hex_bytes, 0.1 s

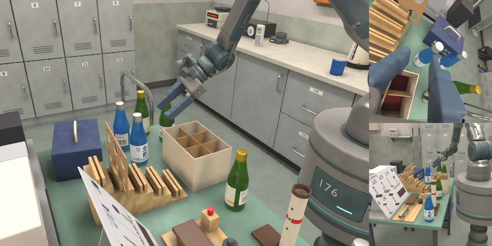R -63 409 896, -74 64 -20, -47 -28 83, 42. Base. Camera 628, 1 46 89, 100 -3 0

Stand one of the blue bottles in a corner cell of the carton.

8268318217AE8278D4888800800800
